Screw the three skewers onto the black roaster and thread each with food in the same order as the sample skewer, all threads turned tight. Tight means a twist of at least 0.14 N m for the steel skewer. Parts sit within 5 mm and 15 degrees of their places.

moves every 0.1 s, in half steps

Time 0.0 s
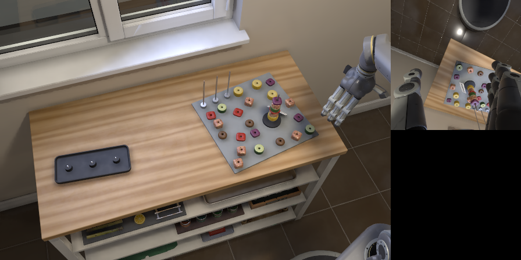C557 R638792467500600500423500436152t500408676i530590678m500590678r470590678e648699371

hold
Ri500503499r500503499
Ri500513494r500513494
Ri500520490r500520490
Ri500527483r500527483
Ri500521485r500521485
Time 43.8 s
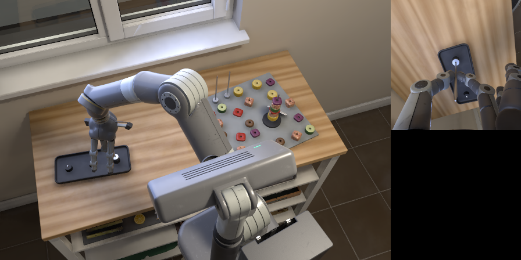C557 R419823441500600500476500403000t500487675i530612667m500510677r470610668e492698404

R500498500500606500500i500492505r500492505
R500498500500608500500t500513494i500492505r500492505
R500498500500608500500i500492505r500492504
R500498500500606500500i500492504r500492504
R500498500500606500500r500493504e478494467
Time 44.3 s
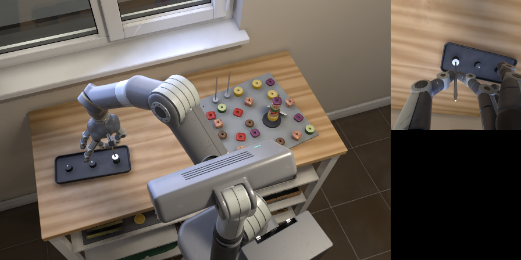C557 R419823441500600500404500472000t500487675i530599675m500510677r470598674e487697397

R501498498500606500500
R501498498500606500500i500496501
R500498500500608500500
R500498500500608500500
R501498498500606500500
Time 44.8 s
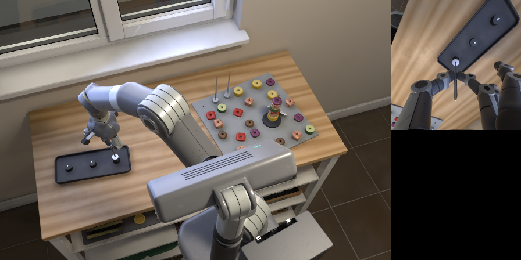C557 R419823441500600500428500569000t500487675i530594676m500510677r470595677e481696389

R501498498500608500500
R500498500500610500500
R501498498500612500500
R501496498500612500500
R500496500500612500500
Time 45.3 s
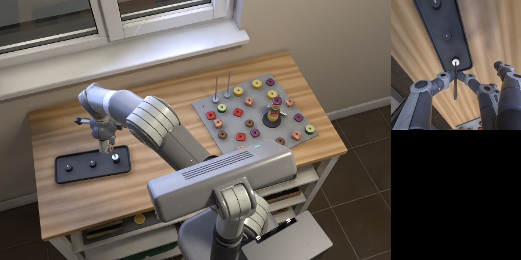C557 R420823441500600500517500599000t500487675i530594676m500510677r470595677e475697381

R500498500500612500500
R501498498500612500500
R501498498500612500500
R500498500500612500500
R500498500500612500500e468522460
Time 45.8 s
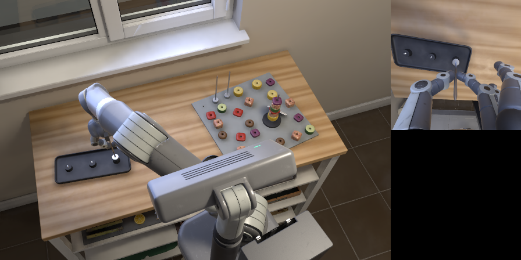C557 R420823441500600500595500530000t500487675i530594676m500510677r470595677e468701373

R500496500500612500500
R501498498501612498500t500511495m500483492
R500498500501612498500t500504498m500493497
R500496500500606500500t500499500m500501500
R500498500500568500500t500498500m500502500
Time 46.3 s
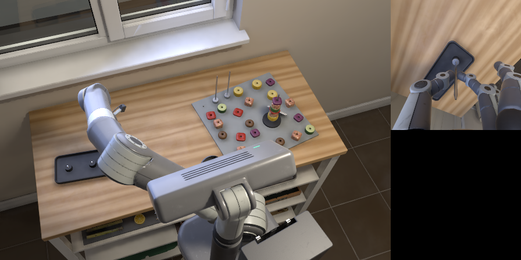C557 R419823441500600500567500426003t500485675i530594676m500512678r470595677e459708362

R502500501500524500500t500497500m500502500
R502500501t500496500m500503500
Rt500488500i500513494m500512500r500513493
Rt500487500i500520489m500515500r500518490
Rr500519489
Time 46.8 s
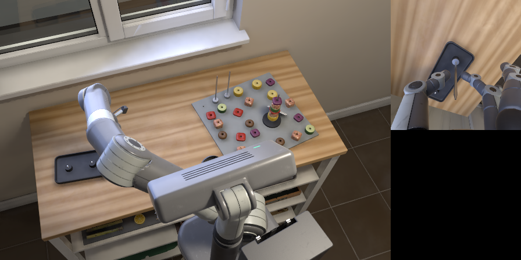C557 R419823441500600500564500423023t500476675i530605671m500522678r470605671e458709361

Rt500494500i500515490r500516489
R502502501i500511492r500511491
Ri500509493r500507494
Ri500506495r500505496
hold
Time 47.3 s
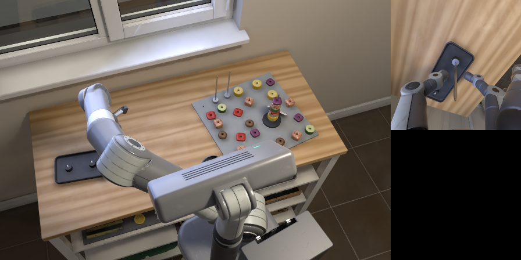C557 R420823441500600500564500423035t500470675i530624658m500528678r470623659e458709361

hold
R502502501492494506500
R503506503482484512500
R504522507470474517500e511506580
R502540507461468520500e508528606
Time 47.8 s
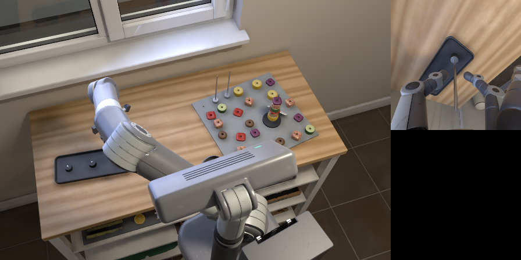C557 R420827441492598483575495434035t500470675i530625657m500528678r470624657e460709371

R500558508457462519500
R501568511458458517500
R502570509465460513500
R499564504481464507500
R498552499493472504500t500504500m500495500
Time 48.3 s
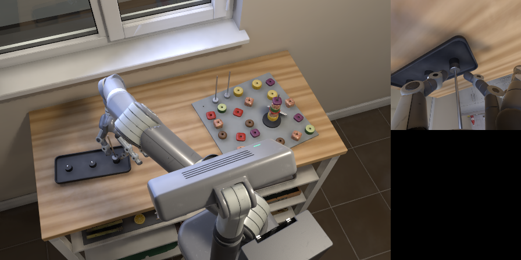C557 R420844442494588453594489468035t500470675i530625657m500528678r470625657e461728399

R499538498498480501500
R502524501500490500500
Rt500504500m500495500
hold
Rt500499500m500495500
R500500500500500500500t500503499i500499500m500495498
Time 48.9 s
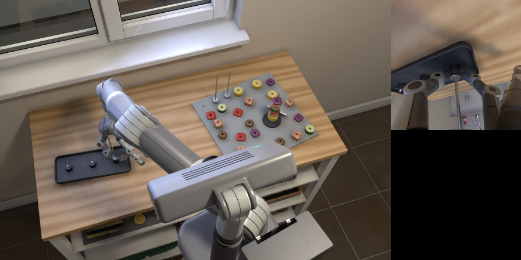C557 R420848442497588452596489475024t500473676i530624657m500521678r470625657e460733402

Rt500511497i500495504m500484494r500496504
Rt500518493i500493506m500474488r500493506
Rt500519493i500492506m500472487r500493506
Rt500519493i500492506m500471487r500492506
R502498501500512500500i500492506r500492506
